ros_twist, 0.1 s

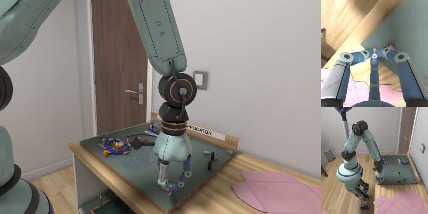R 319 -181 61, -1 0 -100, 96 27 0, 6, tips 0 -11 146, 10 6 146, -9 5 146. Base. Camera 15 -418 357, 72 66 -23, 68 -73 4

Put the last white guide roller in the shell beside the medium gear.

twist: {linear: {x: 0.016, y: 0.077, z: 0.167}, angular: {x: 0.04, y: 0.00, z: -0.14}}
gripper: {position: 0.000}
thumb: {thumb_x: 0.000, thumb_y: 0.000, thumb_z: 0.000}
index: {index_x: 0.000, index_y: 0.000, index_z: 0.000}
middle: {middle_x: 0.000, middle_y: 0.000, middle_z: 0.000}
cmd_vel: {linear: {x: 0.000, y: 0.000}, angular: {z: 0.00}}
